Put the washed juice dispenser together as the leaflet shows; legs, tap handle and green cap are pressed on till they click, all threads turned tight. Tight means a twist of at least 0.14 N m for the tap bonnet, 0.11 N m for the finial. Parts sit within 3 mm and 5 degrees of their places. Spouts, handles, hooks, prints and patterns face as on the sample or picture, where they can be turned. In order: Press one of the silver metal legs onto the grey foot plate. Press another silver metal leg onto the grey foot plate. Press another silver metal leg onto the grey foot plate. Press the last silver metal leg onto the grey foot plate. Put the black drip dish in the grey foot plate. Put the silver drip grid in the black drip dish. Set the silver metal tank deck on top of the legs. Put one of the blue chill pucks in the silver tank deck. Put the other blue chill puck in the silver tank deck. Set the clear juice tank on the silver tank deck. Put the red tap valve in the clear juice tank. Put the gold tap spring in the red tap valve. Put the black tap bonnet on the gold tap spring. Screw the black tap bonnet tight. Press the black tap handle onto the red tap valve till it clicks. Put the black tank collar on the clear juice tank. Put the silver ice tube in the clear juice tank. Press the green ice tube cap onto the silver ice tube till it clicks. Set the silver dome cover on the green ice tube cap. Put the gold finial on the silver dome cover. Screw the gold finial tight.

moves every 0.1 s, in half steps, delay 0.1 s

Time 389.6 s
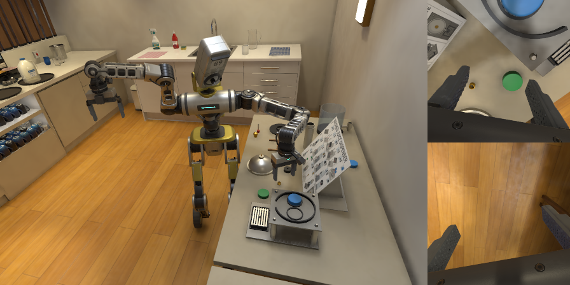C534 R374623496500600500599500510110e437589525 L563694463501600499404500473076e594654526

hold
B499500500
B491500500
L499500502 B477500500
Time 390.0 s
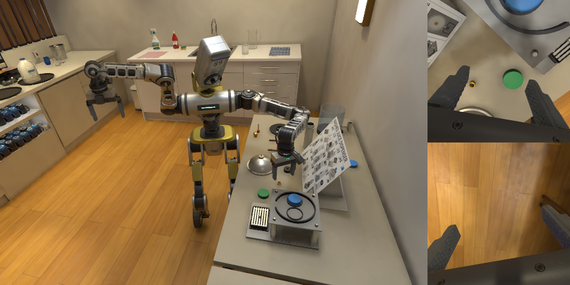C534 R374623497500600500599500510110e437589525 L562694464501600499404500473076e595654527

B464500499
B461500499
B468500499
B484500500
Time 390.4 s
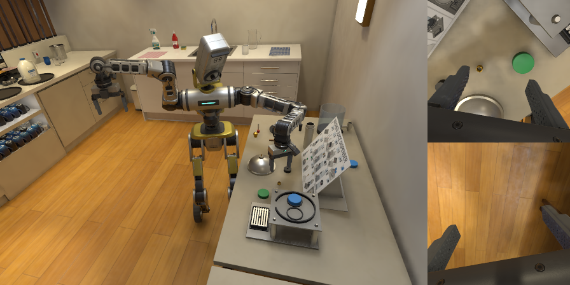C534 R373623512500600500599500510110e437589538 L562694479501600499404500473076e594654540

hold
L500504496502500501500
hold
hold
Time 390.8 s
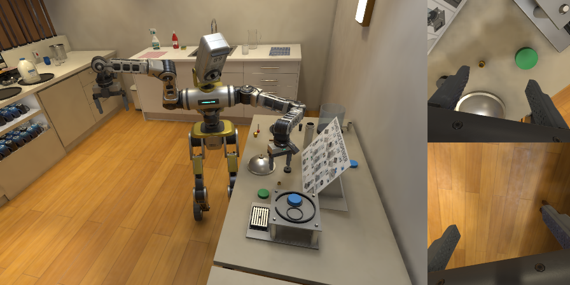C534 R373623514500600500599500510110e437589542 L562694480500600500404500473076e594654544

L500498500
hold
hold
hold
B500500503
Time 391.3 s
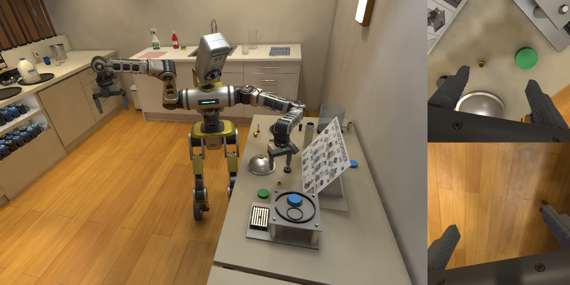C534 R373623514500600500599500510110e437589542 L562694480500600500404500473076e594654543

B500500515
B501500532
R503500499 L503500502 B501500548
R504500498 B501500558
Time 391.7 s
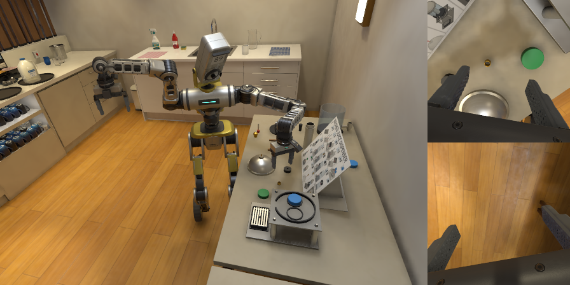C534 R377623509500600500599500515110e439589540 L567694484500600500405500469076e597654549

L502500501 B500500559
B500500553
B501500540
B501500522
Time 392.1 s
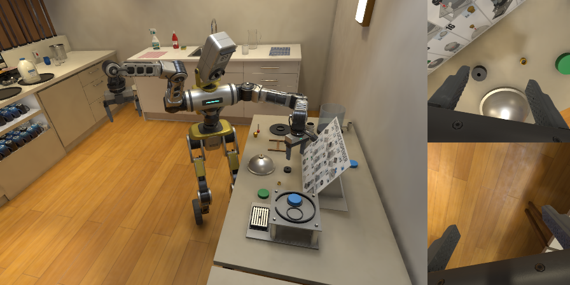C534 R395623492500600500595500532110e451589534 L587694501500600500412500453076e604654570

R497500500
R496500502 L497500497
hold
hold
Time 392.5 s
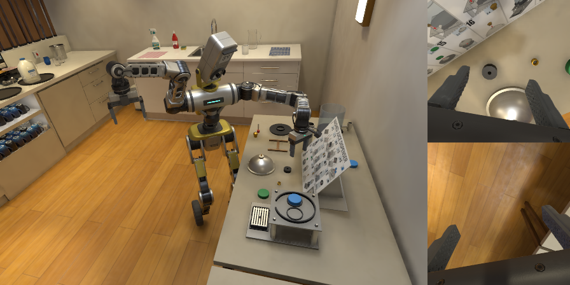C534 R399623489500600500594500535110e453589532 L590694505500600500414500449076e605654574

hold
hold
L500502500
R500510500e500510500 L500510500e500510500
R500526500e500526500 L500526500e500526500
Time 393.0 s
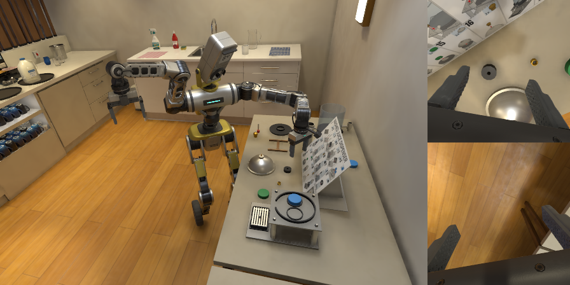C534 R399623489500600500594500535110e453589532 L590694505500600500414500449076e605654574

R500542500e501540499 L500542500e500540500
R500550500e504544498 L500550500e500544500
R500548500e503542500 L500546500e500542500
R501542499e500540500 L500542500e500540500
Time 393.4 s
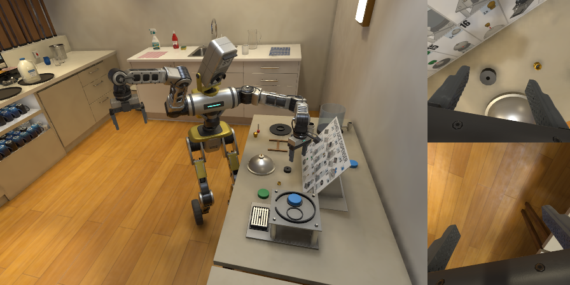C534 R399632489500600500594500535110e454596532 L590703505500600500414500449076e605662574

R500532500e496538502 L500532500e500538500
R500516500e496526502 L500516500e500526497
hold
hold
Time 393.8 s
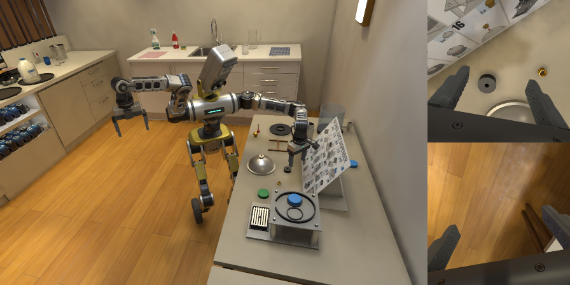C534 R399639489500600500593500535110e453604532 L590710505500600500414500449076e605670574

hold
hold
L501490501
L504478504499502499500
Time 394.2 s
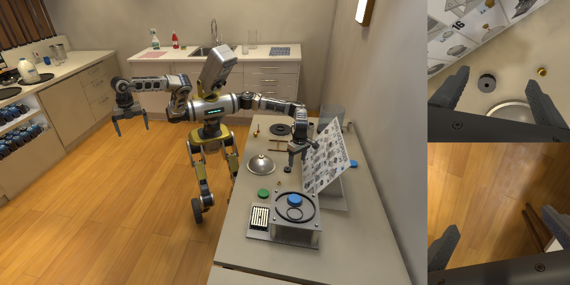C534 R399638489500600500594500535110e453604532 L590709505500600500414500449076e605670574

L507458512496502499500
L508442527494502497500
L509430546491504495500
L509428563488508492500
